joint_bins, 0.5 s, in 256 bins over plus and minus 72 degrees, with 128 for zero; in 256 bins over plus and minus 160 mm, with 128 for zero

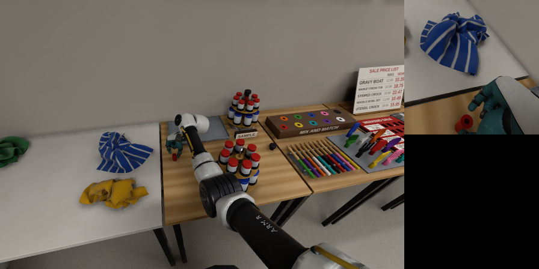R joints 54 -7 49 26 -76 -34, 656 -54 46, -14 15 -98, 75 66 0, 18, tips 15 24 125, 16 70 125, 6 44 74, -10 41 66, -22 39 60. Torso joints 316. Base. Head -16 38. Camera 104 -26 644, 72 -22 -66, -28 -96 2

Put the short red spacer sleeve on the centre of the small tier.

128 128 125 129 130 127 34 128 133 128 127 125 128 128 128 128 128 128 128 128 128 128 128 128 128 128 128 128
